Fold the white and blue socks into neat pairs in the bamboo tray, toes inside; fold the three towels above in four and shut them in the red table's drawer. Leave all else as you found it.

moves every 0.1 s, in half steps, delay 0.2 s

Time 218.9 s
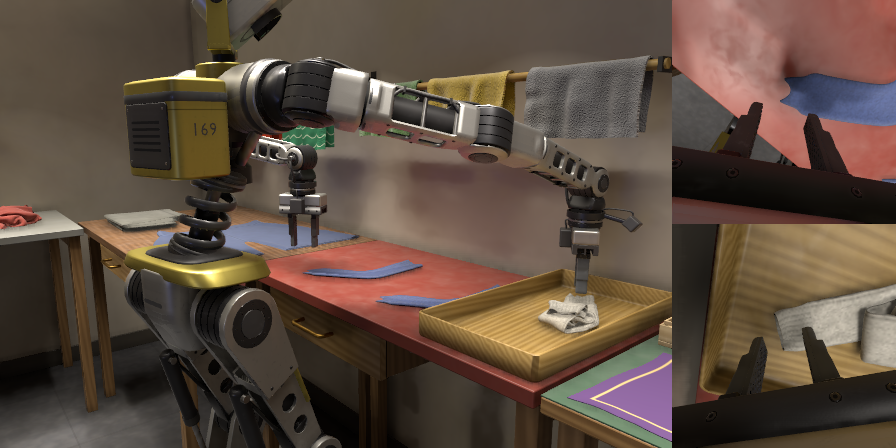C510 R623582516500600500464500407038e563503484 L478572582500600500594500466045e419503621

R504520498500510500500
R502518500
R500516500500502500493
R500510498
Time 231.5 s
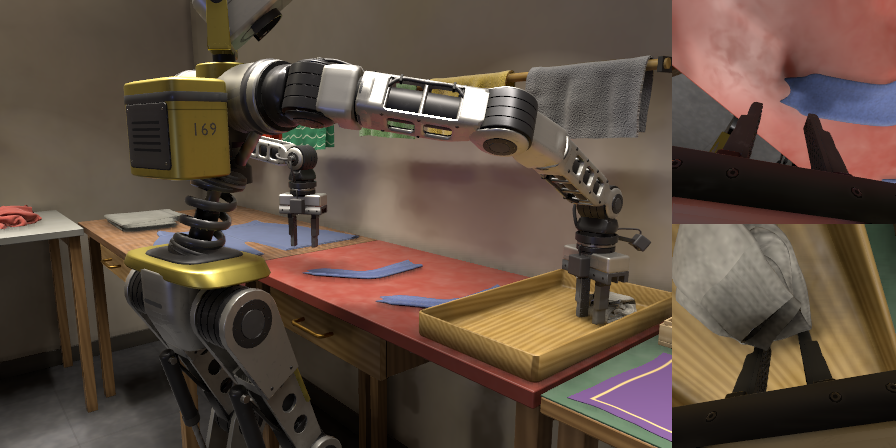C510 R616588489499600500531500405030e563497455 L478572582500600500594500466045e419503621

R477480494500500500503
R476454496500508498500
R486432503500516500500
R491420507500518500500e495460471
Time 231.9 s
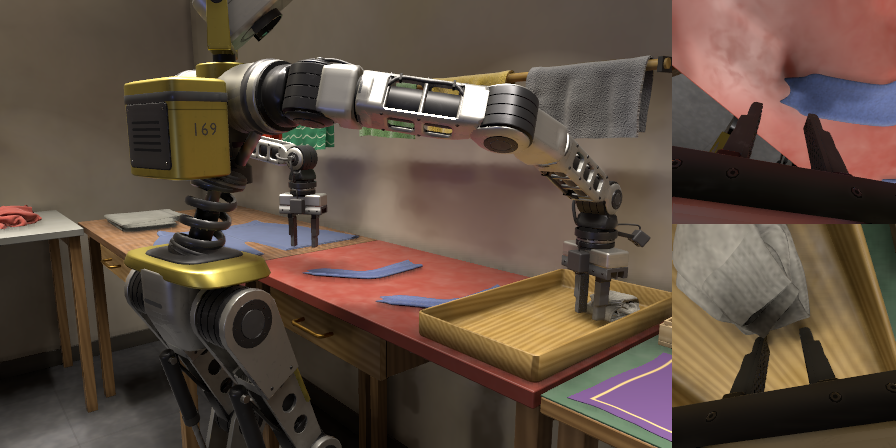C510 R614583489500600500529500404033e562495452 L478572582500600500594500466045e419503621

R493424507500518500500e492464475
R496452504e495482485
R498484500
hold
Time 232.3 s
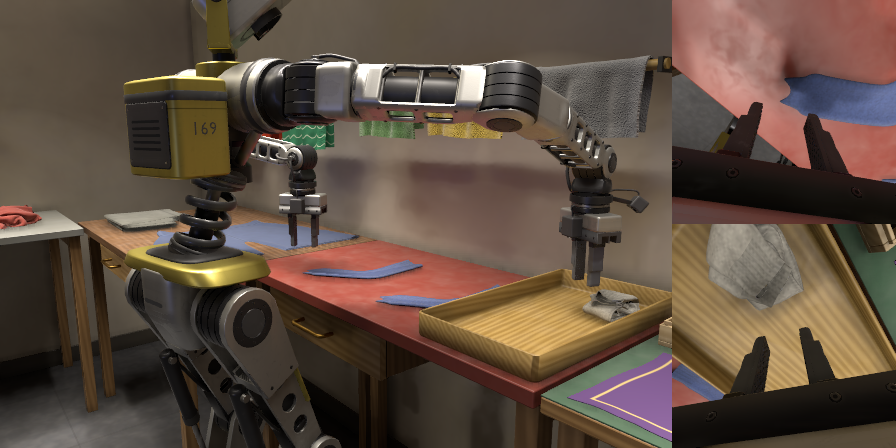C510 R613568490500600500518500402033e561488446 L478572582500600500594500466045e419503620

hold
R505496513500514500500
R510494525500528500503
R511492529500532500500
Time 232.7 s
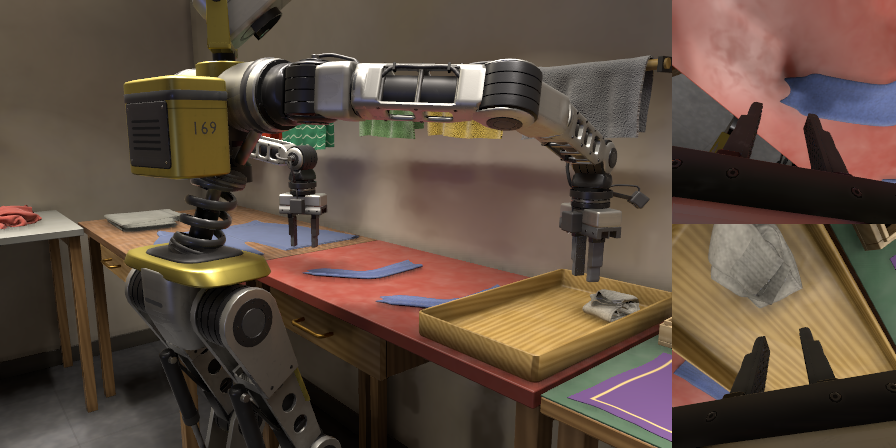C510 R613568490500600500517500401033e561488446 L478572582500600500594500466045e419503620

R509492527500532500500
R509492527500532500500
R511492529500532500500
R511492529500532500500
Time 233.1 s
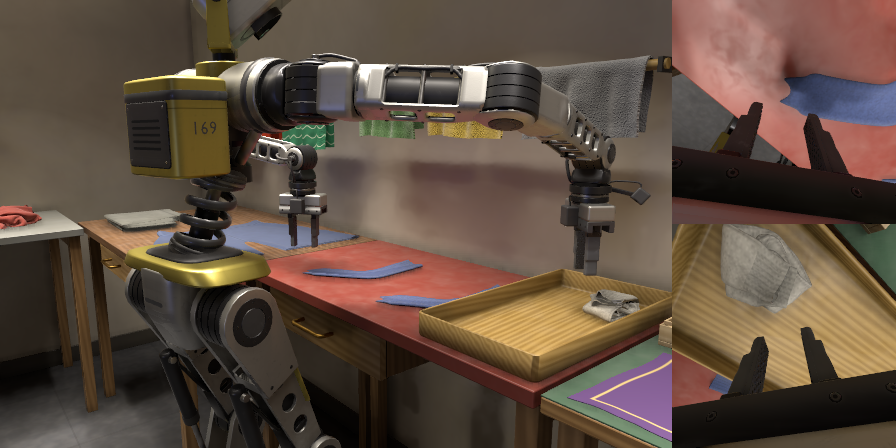C510 R615566497500600500490500400036e563489453 L478572582500600500594500466045e419503620

R509492527500530500503
R509492527500530500500
R509492527500530500500
R506496517500520500500
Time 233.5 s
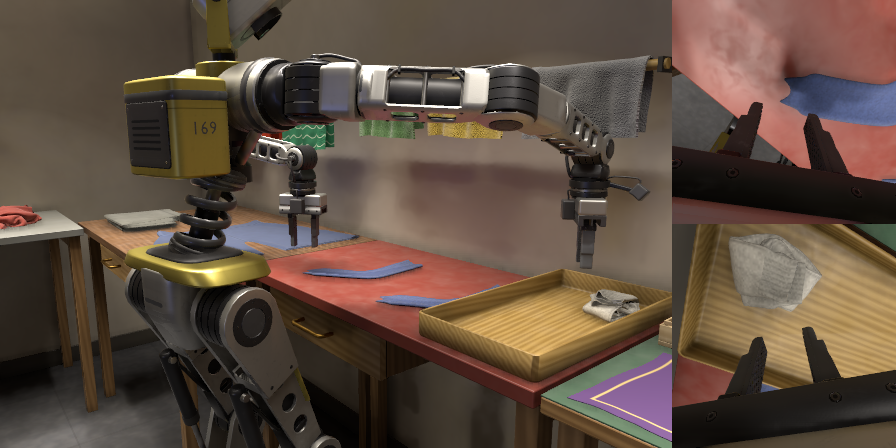C510 R617565503500600500467500405039e564489459 L478572582500600500594500466045e419503620

hold
hold
R500500500
hold
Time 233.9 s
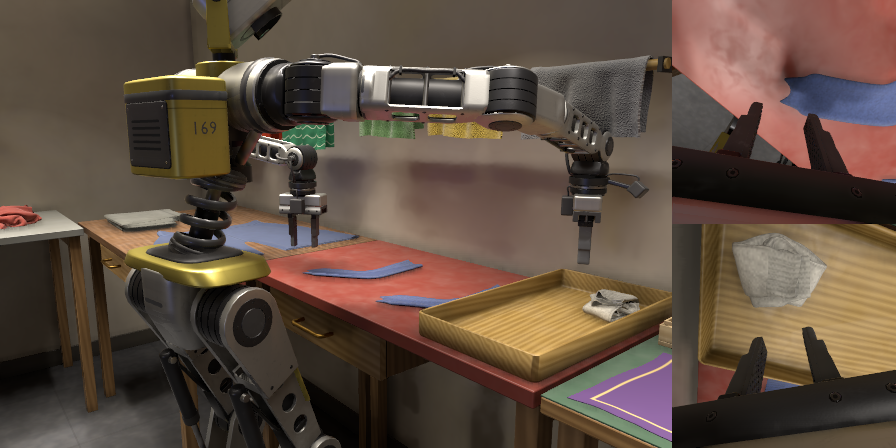C510 R618564505500600500459500409039e565489461 L478572582500600500594500466045e419503620

hold
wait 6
R500498500e500500498 L500498500e500504502
Re500506496 Le500508502
Re499512494 Le500512502
